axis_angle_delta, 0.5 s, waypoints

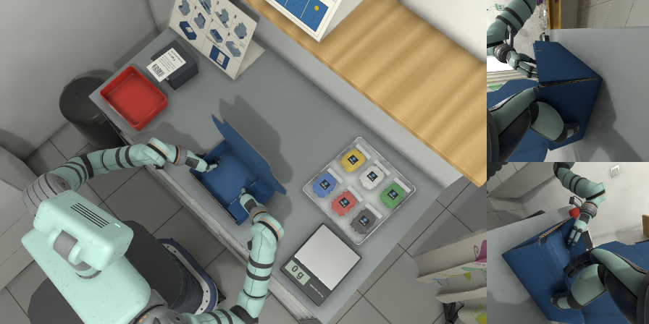R 489 -97 64, 39 12 -91, 1 99 13, 40, tips 13 13 104, 17 66 106, 4 66 105. L 494 105 30, 70 6 -71, -11 99 -3, 9, tips 12 -28 103, 17 -49 104, 3 -50 104. Base. Camera 257 -369 1511, 20 25 -95, 73 -68 -3

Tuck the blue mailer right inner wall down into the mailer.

right position: 0.3 0.0 -2.2; rotation: -0.57 -0.82 -0.07 19.1; gripper: 3.9; thumb: 0.0 0.1 0.0; index: 0.1 -0.2 0.0; middle: 0.0 0.0 0.0
left position: 0.1 0.1 -0.4; rotation: -0.72 0.67 0.19 0.4; gripper: 0.1; thumb: 0.9 -2.3 -1.0; index: -0.1 1.2 -0.5; middle: 0.1 1.3 -0.7
base: 0.0 -0.1 0.0
